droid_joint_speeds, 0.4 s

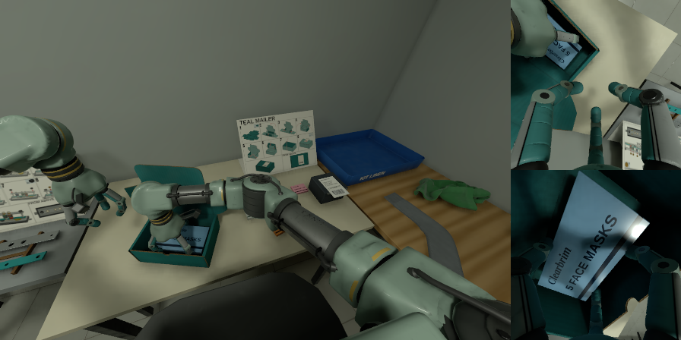R joints 72 -12 -87 69 107 -111 -44, 449 163 842, -1 0 -100, -94 33 0, 108, tips 0 -74 145, 46 29 147, -49 29 148. L joints 89 53 -78 102 136 -126 58, 488 310 1010, 0 0 -100, -82 58 0, 44, tips 0 30 146, 26 -15 147, -26 -15 146. Torso joints 367. Base. Camera 109 -19 1411, 74 -20 -65, -25 -97 0

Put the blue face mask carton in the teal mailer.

[-0.05, 0.00, -0.01, -0.03, -0.07, 0.04, -0.04, 0.35, 0.000, 0.000, 0.000, 0.000, 0.000, 0.000, 0.000, 0.000, 0.000, 0.00, 0.00, 0.00, 0.00, 0.00, 0.00, 0.00, 0.69, 0.000, 0.000, 0.000, 0.000, 0.000, 0.000, 0.000, 0.000, 0.000, 0.000, 0.000, 0.000, 0.000]
